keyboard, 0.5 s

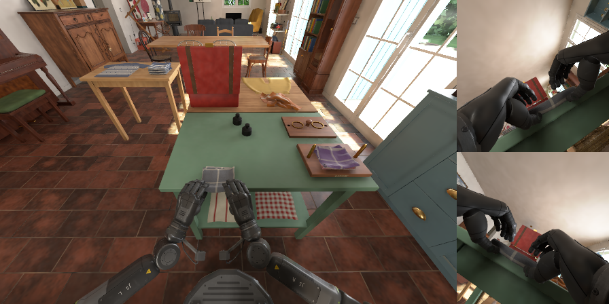R -6 508 305, -37 34 87, -13 -94 31, 29, tips 15 24 124, 21 67 125, 4 69 125, -13 68 121, -28 74 110. L -87 509 304, 37 34 87, -13 94 -31, 27, tips 15 -26 125, 21 -68 125, 4 -67 125, -12 -68 122, -28 -70 109. Base. Head 0 40. Camera 529, 0 71 70, 100 0 0

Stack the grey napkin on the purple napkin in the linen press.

R> f3 s2 x15 thumb 0 6 0 index 0 -8 0 middle 0 -8 0 ring 0 -8 0 little 0 -8 0 L> a1 f3 s2 x18 thumb 0 -8 0 index 0 8 0 middle 0 8 0 ring 0 8 0 little 1 8 0
